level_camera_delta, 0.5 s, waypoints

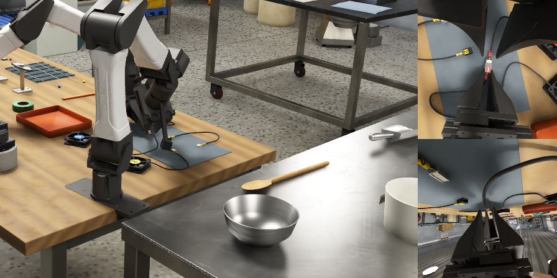R -104 647 1684, -28 69 66, -89 7 -44, 24. L -123 650 1723, 28 83 -48, -91 7 -41, 12. Camera 682, 3 37 93, 100 -7 0

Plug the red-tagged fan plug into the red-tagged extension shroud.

R520457468501499500500 L502503497501500500490
